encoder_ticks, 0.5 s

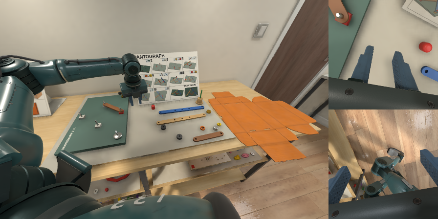R joints 86 109 -74 131 -81 98 -100, 248 -431 112, 0 0 -100, -84 -55 0, 110. L joints 110 63 -107 106 84 -88 91, 476 353 102, 17 20 -96, 75 -66 0, 31. Torso joints 307. Base. Camera 108 34 427, 72 31 -63, 40 -92 0
3029,3291,1204,3541,1128,3165,906,110,3298,2760,825,3250,2998,1045,3078,31,307,0,0,2048

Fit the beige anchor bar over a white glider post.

3028,3291,1203,3541,1128,3165,906,110,3246,2585,880,3159,3102,1108,2689,31,308,0,0,2048
